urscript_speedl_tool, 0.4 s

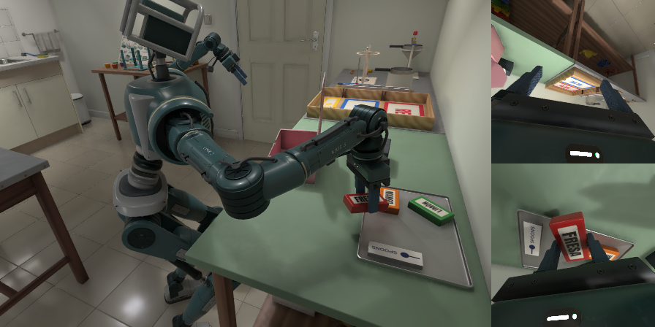R 272 431 571, 15 99 2, -14 0 99, 50. L -21 301 1341, 62 79 0, 0 -1 100, 110. Base. Camera 1312, -2 48 88, 100 5 0

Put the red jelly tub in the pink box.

speedl(in_tool([0.169, 0.136, -0.059, 0.00, 0.00, 0.04]), a=5) # right
rq_move(143) # right
speedl(in_tool([0.000, 0.000, 0.000, 0.00, 0.00, 0.00]), a=5) # left
rq_move(0) # left
set_base([0.000, 0.000, 0.000])
